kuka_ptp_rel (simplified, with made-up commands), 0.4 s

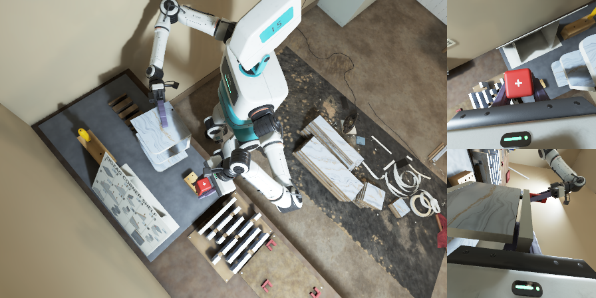R joints 94 34 -109 102 -142 -26 -41, 453 119 320, 3 100 0, 1 0 100, 17. L joints 134 85 -91 118 -84 107 -138, 386 423 372, 43 7 -90, 17 -99 0, 42. Torso joints 389. Base. Camera 509 563 1317, -25 -27 -93, -95 27 18

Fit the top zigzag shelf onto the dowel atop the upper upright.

R: PTP_REL {A1 -0.65, A2 -0.08, A3 -0.09, A4 -0.36, A5 -0.15, A6 -0.30, A7 -0.45}
R: GRIP(0.3)
L: PTP_REL {A1 -0.01, A2 -0.06, A3 0.00, A4 -0.05, A5 0.00, A6 0.00, A7 0.00}
L: GRIP(31.8)
